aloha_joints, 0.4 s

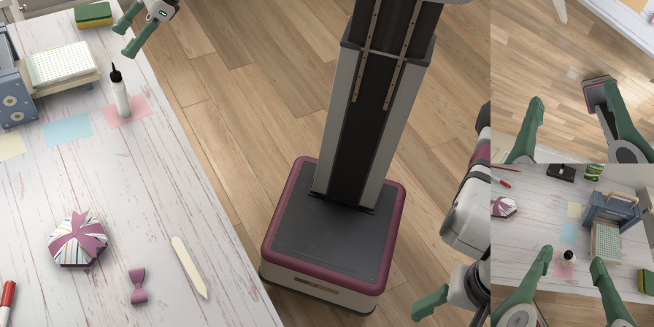R joints -58 53 133 -16 -56 94, 199 -503 203, 48 -53 -70, -74 -68 0, 64. L joints 51 6 59 10 -108 12, 562 212 190, 0 0 -100, 0 -100 0, 100. Torso joints 834. Camera 915 15 913, -57 -20 -80, -35 94 1
[0.893, 0.098, 1.030, 0.178, -1.882, 0.214, 1.00, -1.011, 0.927, 2.321, -0.277, -0.972, 1.634, 0.64, 0.834]

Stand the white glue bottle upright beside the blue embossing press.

done
